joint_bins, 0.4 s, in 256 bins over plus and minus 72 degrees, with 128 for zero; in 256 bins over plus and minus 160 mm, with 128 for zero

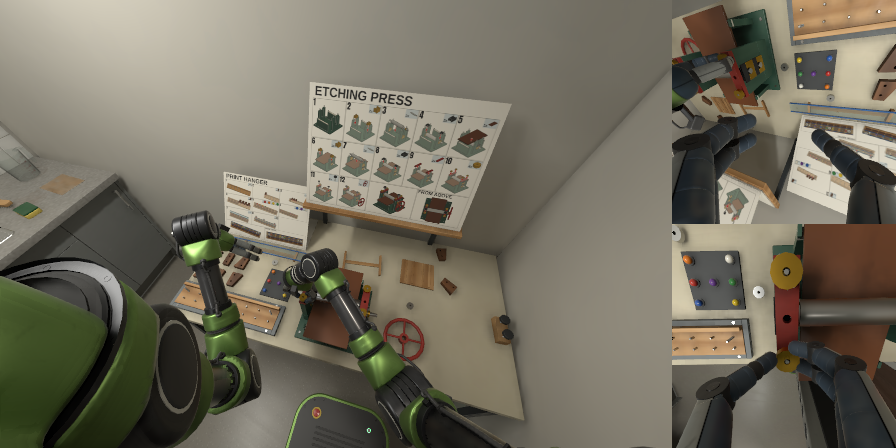R joints -48 18 86 29 -76 133, 411 219 1054, 0 0 -100, 8 -100 0, 14, tips 0 -15 144, 12 13 145, -12 18 146. L joints 35 4 126 0 -100 -128, 458 401 1174, 32 -40 -86, 24 91 -34, 60, tips 0 39 145, 12 -38 146, -12 -37 146. Torso joints 832. Base. Camera 110 23 1833, 62 17 -77, 26 -97 0

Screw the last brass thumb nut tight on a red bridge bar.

129 128 137 127 120 128 42 128 107 137 128 143 133 128 149 136 128 128 128 128 128 128 121 128 128 128 128 128 128 128 128 128 128 128 128 128
